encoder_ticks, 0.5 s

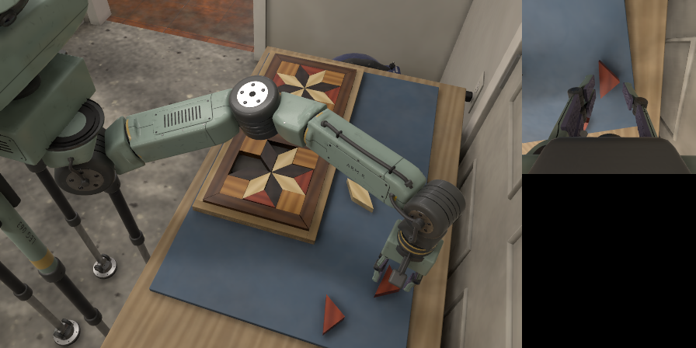R joints -31 106 96 61 -107 -92 -106, 869 6 66, -1 1 -100, 97 -24 -1, 46. Torso joints 609. Base. Camera 735 -426 878, -19 58 -79, 95 31 0
1690,3249,3145,2747,835,998,846,46,609,0,0,2048

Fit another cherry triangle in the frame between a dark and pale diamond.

1687,3245,3146,2753,840,1005,842,46,609,0,0,2048
